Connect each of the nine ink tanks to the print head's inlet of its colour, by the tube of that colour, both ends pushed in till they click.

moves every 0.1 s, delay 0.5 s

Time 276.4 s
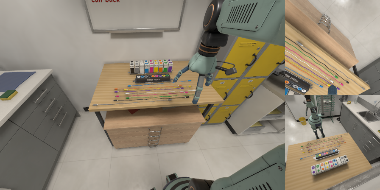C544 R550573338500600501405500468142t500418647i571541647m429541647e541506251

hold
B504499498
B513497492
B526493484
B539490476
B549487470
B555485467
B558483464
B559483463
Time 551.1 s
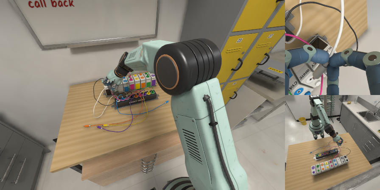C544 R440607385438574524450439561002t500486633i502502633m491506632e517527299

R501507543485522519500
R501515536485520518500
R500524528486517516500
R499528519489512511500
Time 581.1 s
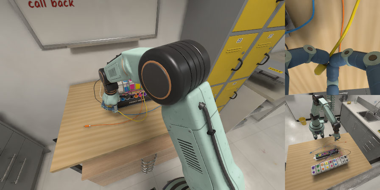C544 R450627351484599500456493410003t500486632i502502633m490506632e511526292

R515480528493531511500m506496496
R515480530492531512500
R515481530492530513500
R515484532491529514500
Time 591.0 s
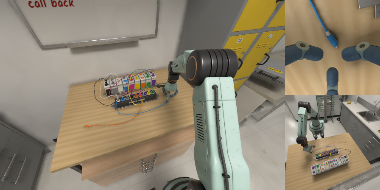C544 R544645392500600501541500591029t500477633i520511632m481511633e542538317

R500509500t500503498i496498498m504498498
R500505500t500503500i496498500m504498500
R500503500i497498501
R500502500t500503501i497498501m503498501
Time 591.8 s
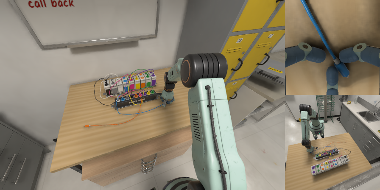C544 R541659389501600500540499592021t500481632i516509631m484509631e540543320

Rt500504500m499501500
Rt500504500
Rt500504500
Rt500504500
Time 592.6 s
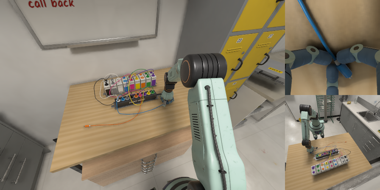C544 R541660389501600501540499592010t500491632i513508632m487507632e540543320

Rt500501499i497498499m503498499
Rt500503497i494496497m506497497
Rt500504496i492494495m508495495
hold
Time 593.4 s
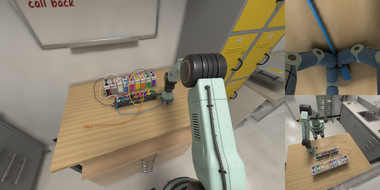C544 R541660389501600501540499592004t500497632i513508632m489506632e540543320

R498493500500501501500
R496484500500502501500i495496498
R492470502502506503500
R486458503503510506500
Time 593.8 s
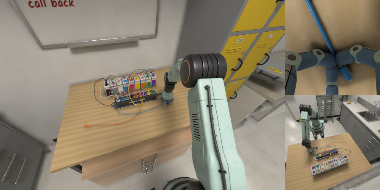C544 R541660389501600500540499592002t500498632i512508632m490505631e540543320

R479450506504514510500
R473448509505516512500m504498498
R467449513505516514500i495496497
R462453515505515515500t500504497i494496496m505498497
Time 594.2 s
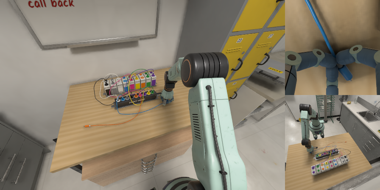C544 R540657389500600501541500591002t500498632i512508632m490505631e540541319

R458456518504514516500t500505496i493495495m506497496
R457458519503512517500
R456461520502511517500t500505497
R455464521501510518500
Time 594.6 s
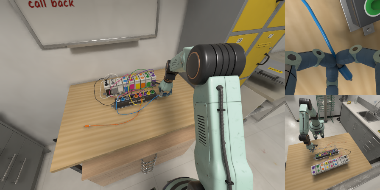C544 R531636392487599508558501581002t500498632i512507632m490505631e540532310

R453470524500509518500
R451477527499508519500
R448484531498507519500
R447491533497506519500
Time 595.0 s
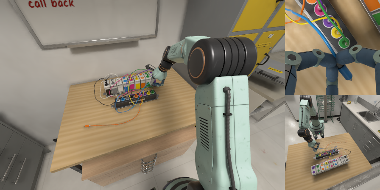C544 R512616399467593519573512567002t500498632i512507632m490505631e538528306

R446497534496505520500
R447502534496505521500
R451511530495504520500
R457520526493504519500
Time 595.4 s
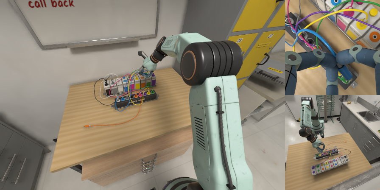C544 R491602410447581524576532556002t500498632i512507632m491505631e535532310

R469532518489504516500
R481539509487504512500
R491537503488504507500
R497531498490502504500t500504497i494496496m505498497
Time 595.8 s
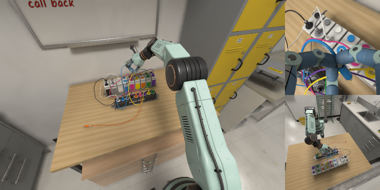C544 R467599424428565525567557547002t500498632i512507632m491505631e528549323

R500522497495501502500t500503498i495496497m504498498
R501513499
R501505499
hold
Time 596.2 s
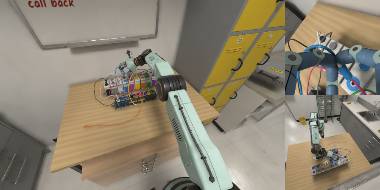C544 R452610431416551520554577533002t500498632i511507632m491505631e524574334

R501501500
hold
hold
hold
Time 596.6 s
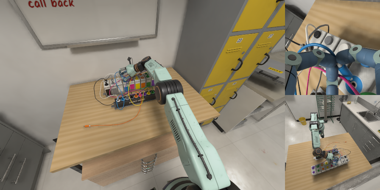C544 R451620430415549518552582524002t500498632i512507632m490505632e524579335

R501501498
R502503496499500500500m503499498
R501504497i496497497
R500506499
R500507499t500503498
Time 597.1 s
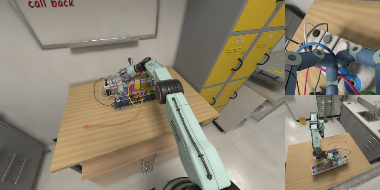C544 R451621430415549518552582525002t500498632i512507632m490505632e524578335

R501507500
R503505499502500498500
R505504497503500495500i495497497m504499498
R507503496503500494500t500505497i494497497
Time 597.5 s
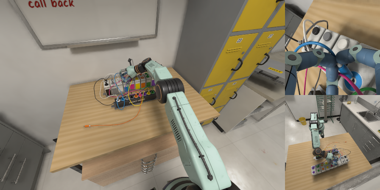C544 R452622429415549517552582524002t500498632i512507632m490505632e524576335

R508503496502500495500i493498496m505499497
R508504496502500495500
R507503497503500494500t500505497i493500497m503499498
R507503496503500494500i492500496m504499497
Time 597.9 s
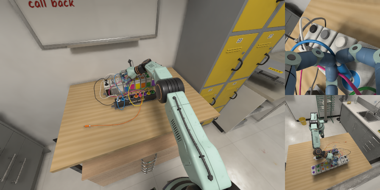C544 R452624429416551518554580526003t500497633i513506632m490504632e524576334

R507504497502500495500
R505504498501500497500
R502504500500500498500
R501504500
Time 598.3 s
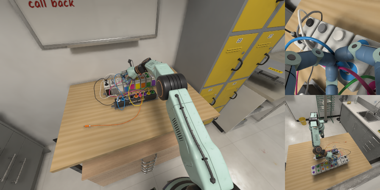C544 R455624427420556521560575529004t500496633i515504633m490504632e524569332

hold
hold
hold
R502504501t500508495i488498494m506497496
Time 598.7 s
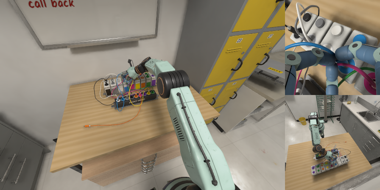C544 R457624426423560523564570532004t500496634i516504633m491505631e524564330

R504504501t500511492i484496491m510495493
R504507501t500511491i483495490m511495492
R503510502t500512491i483495489m511494492
R502513502t500512490i482495488m512494491
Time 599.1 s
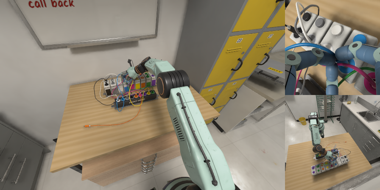C544 R457624426424560523564570532004t500496634i516504633m491505631e524564330

R502515501t500513490i482494488m512494490
R502518501t500514489i481494487m513494489
R502520502
R502519503t500515488i480494486m514494488
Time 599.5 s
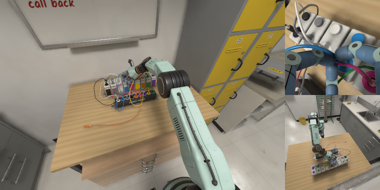C544 R458624427423560523564570532004t500496634i515504633m491504631e524564331

hold
Rt500517487i479494485m515494487
R501516502
R500508502t500519487i477494484m516494486
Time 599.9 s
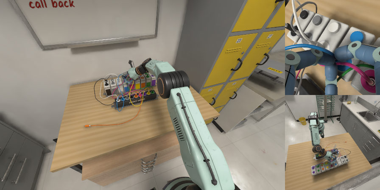C544 R458626427423560523564570532004t500495634i515503633m491503631e524565332

R499499502
R498498501t500519486i476493483m518493485
Rt500518485i476491481m518492484
Rt500518484i475489479m519490482
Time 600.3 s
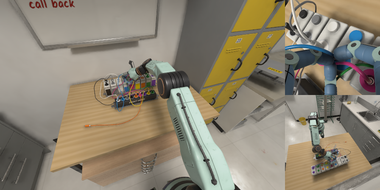C544 R458626427423560523564570532005t500494633i515502632m491502631e524565332

hold
R500501501m520490482
R500500501t500509489i481492485m514494488
Rt500493496i494500494m501501496
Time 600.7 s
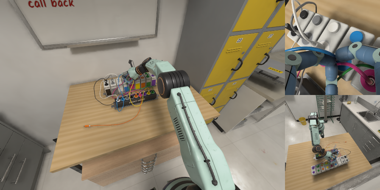C544 R458625426424561522564570531003t500497634i515505633m491504632e525564330

R501499501t500481499i504506499m491507501
R501497500t500480500i506507500m489509502
R501497499t500482501i508507501m488509503
R501498499t500489501i504503501m494504502
R500499500t500493500m499501500
Rt500497500i500499500
R500500500t500499500
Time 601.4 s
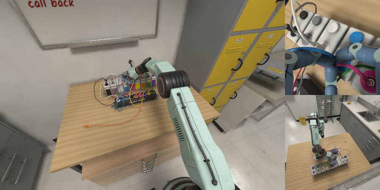C544 R458625426424561522565570531008t500490631i513506631m490504629e525564330

Rt500501501
Rt500503501
Rt500504500
hold
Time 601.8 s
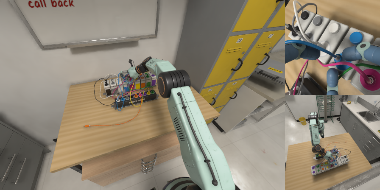C544 R459624426424561522565570531034t500472632i520512633m479512633e525564330

Rt500503500
hold
R502496499
R505490498501499500500
R508481496506495498500
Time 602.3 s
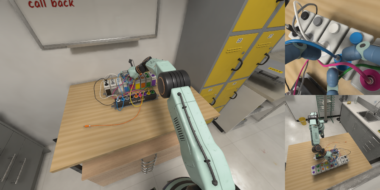C544 R459624426424561522565570531032t500475633i520511633m480512632e525564330

R509473493511491495500
R507466490517485491500
R503463487523480488500
R495464483526475487500
R488468478527472487500
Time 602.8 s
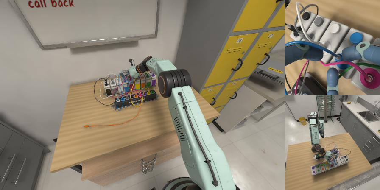C544 R460622426424561522564569532030t500477633i520511633m480512632e525562330

R482477474526470487500
R478485471525468486500
R475492467523467486500
R474497466522466487500
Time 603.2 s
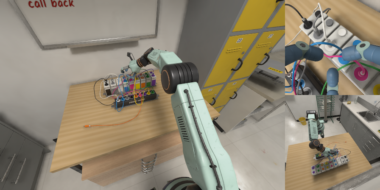C544 R462608422427564522562550561030t500477633i520511633m480512632e527552324

R474501465521465488500
R474503465520464489500
R475504466519464489500
R475504466519464490500
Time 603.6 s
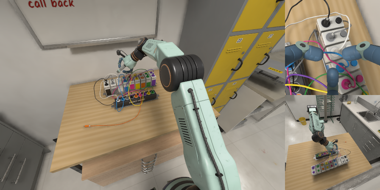C544 R455597411432571517531507595030t500477633i520511633m480512632e523543317

R474505466519463491500
R475508466518462491500
R476512467517462491500
R476516469516462491500
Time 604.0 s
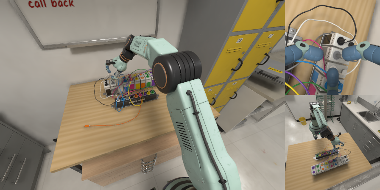C544 R444597395439579508477473594030t500477633i520511633m480512632e517538311

R477521470514460491500
R478524472513460492500
R480526474513461492500
R481529474512460492500
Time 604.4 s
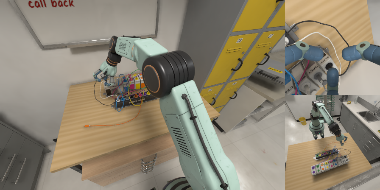C544 R433600380450586500428458555030t500477633i520511633m480512632e510537306

R481530475511459492500
R481531476510459492500
R481531476509459493500
R482532475508459493500
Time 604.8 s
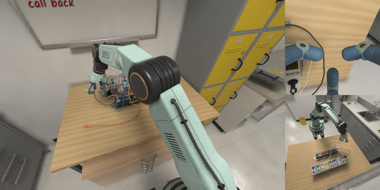C544 R423609366463593495407463494030t500477633i520511633m480512632e501539303

R482531476507460493500
R482529477507462493500
R484526479506467494500
R487521482504474495500
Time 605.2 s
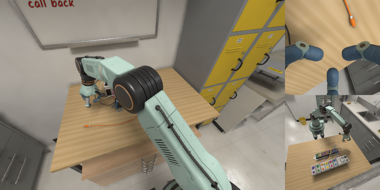C544 R415622355479598494426480436030t500477633i520511633m480512632e491546301

R491515487502482497500
R495510492501491498500
R498504497501496499500
R499501499
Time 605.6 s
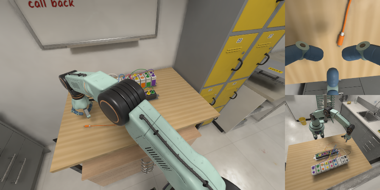C544 R408636344494600497476495403030t500477633i520511633m480512632e481554297

hold
hold
R505508500499501500500
R509516499499502500500
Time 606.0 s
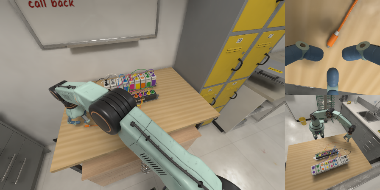C544 R404643338500600500505500400030t500477633i520511633m480512632e475559294

R512523499500502501500
R513527499500502501500
R509523499
R504518499t500505500i495497500m505497500
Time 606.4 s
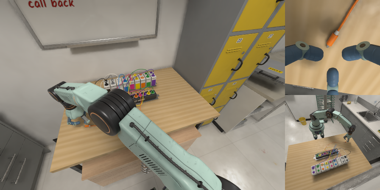C544 R403644338500600500506500400030t500477633i520511633m480512632e475559294

R501512500t500501500i498499500m501499500
R500508500t500502498i496498498m503498498
R500505500t500504500i495498500m504497500
R500504500t500506500i496498500
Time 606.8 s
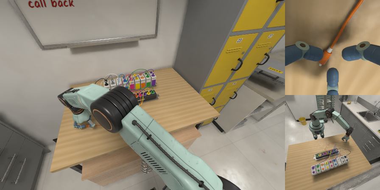C544 R409654338500600499503500400030t500477633i520511633m480512632e477558295

R500503500t500503501i497498501
Rt500504500i496498500m504498500
Ri496498500m504498500
Rt500504500i496498500m504498500
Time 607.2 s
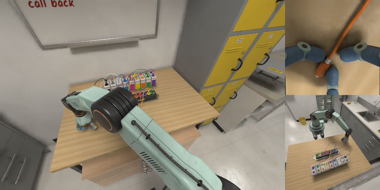C544 R409659338500600500503500400023t500480632i517509632m483510632e476560296

Rt500498500i496498500m499500500
Ri496497500
Ri496497500
Ri496497500
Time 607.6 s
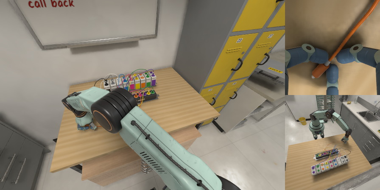C544 R409660338499600500503500400013t500485632i512507632m487507632e476560296

Ri496498500
Ri496498500
Ri496498500
Ri496498500
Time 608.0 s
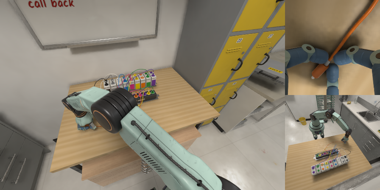C544 R409660338499600500503500400010t500484632i508505632m488507632e476560296

Rt500501500i499499499m501499499
Rt500504499i497498497m505498498
Rt500506498i495497495m507496496
Rt500506497i494496495m507496496
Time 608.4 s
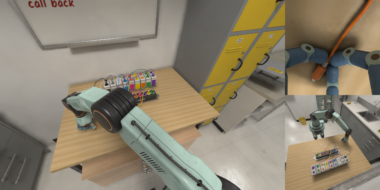C544 R409660338500600500503500400007t500484632i504502632m487507632e476560296

hold
Ri493496495
Rm505497497
hold
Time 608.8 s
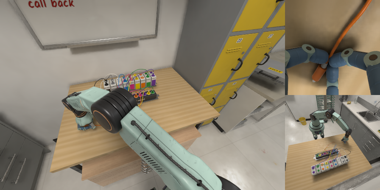C544 R409660338500600500503500400004t500485632i502502632m489506631e476560296

hold
R503495500500501500500
R506487501499504501500
R511476503498509505500t500505498i494496496m504498498
R516467504498515508500t500503499i496497497m502499499
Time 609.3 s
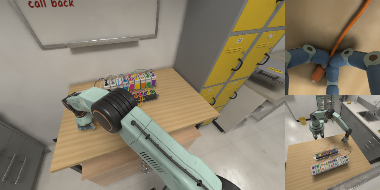C544 R409660338500600500503500400002t500486632i502502632m491505631e476560296

R522463506497522511500i497498498m501499499
R525464507496527513500m502499499
R527466510495530513500
R528470512495531512500
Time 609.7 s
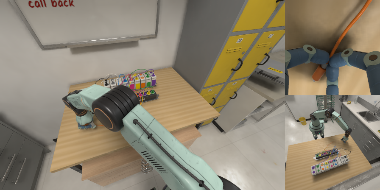C544 R411656338498600499499499400002t500486632i502502632m491505631e478558296

R530474514495532512500
R531477515496532512500i496497497m503498498
R532480515496532511500t500504498i495496496m504498498
R532481516496532511500m504497497
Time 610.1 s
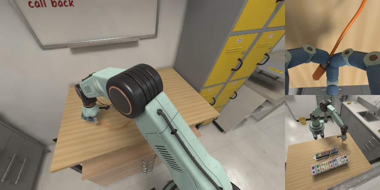C544 R420641341479598498465491407003t500486632i502502633m490506632e491540295

R532481516497532511500t500505497i494495495m505497497
R532481516497532511500t500506497i493495494m506497496
R532481516497532512500i492495494m506497496
R532481516498531512500
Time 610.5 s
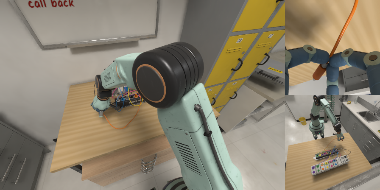C544 R433629347462592506428475435003t500486632i502502633m490506632e507527291

R532481517499531512500
R532481517499532513500
R532481518499532513500
R530483517500530512500
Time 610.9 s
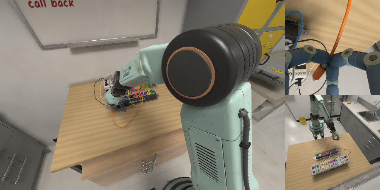C544 R447620355453585523412458477002t500487632i502502633m491505631e519518285

R522488514500523510500
R513493510501514506500
R510496509501510505500t500505497i493495495m505497497
R509495509500510505500t500503498i495496496m503498498
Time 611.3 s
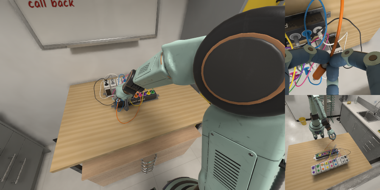C544 R461611363453576544422440520002t500487633i502502633m491505631e528513277

R510495508500510504500i496497497m502499499
R511495509501512505500
R515493518501518509500
R520491528501526513500
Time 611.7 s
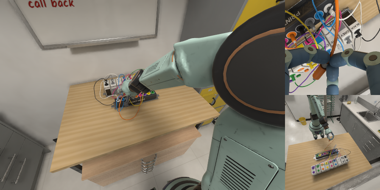C544 R470606369459570558440431541002t500487633i502502633m491505631e532511272

R522491535502530516500
R521491538503531516500t500504498i495496496m503498498
R519492538503530516500m504498497
R518493539504530516500t500505497i494495495m505497497
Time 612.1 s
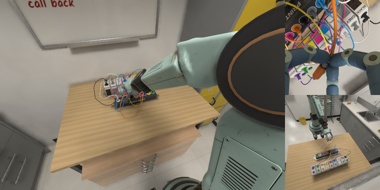C544 R475603374464566566455426550003t500487633i502502633m490505632e533511272

R517494541505530517500i493495494m506497496
R515495541505530517500t500506496i492495494
R513497542506529518500i492494493m506496496
R510498543507528518500
